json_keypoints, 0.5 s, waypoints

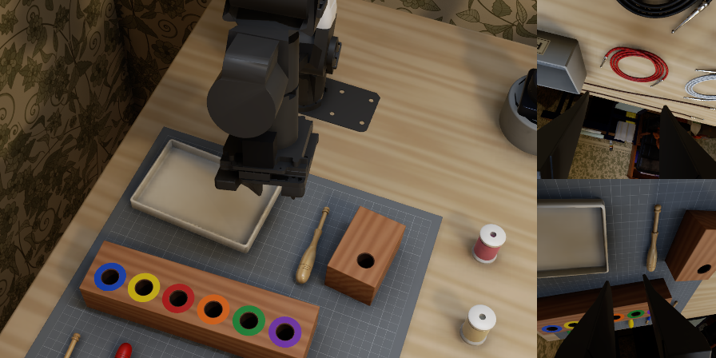R 264 -257 81, 32 15 -93, -20 98 9, 34. L 306 299 100, 63 -2 -78, -4 100 -7, 75. Camera 697 -106 756, -53 -20 -82, -36 93 1
{"right": {"points": [225.1, -274.9, 192.7, 269.1, -283.0, 78.2, 258.5, -230.3, 83.1]}, "left": {"points": [230.6, 301.5, 192.9, 304.1, 345.9, 96.5, 308.2, 251.2, 102.9]}}

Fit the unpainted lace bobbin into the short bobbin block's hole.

{"right": {"points": [199.7, -223.9, 169.2, 244.7, -250.6, 57.9, 240.2, -196.8, 56.3]}}
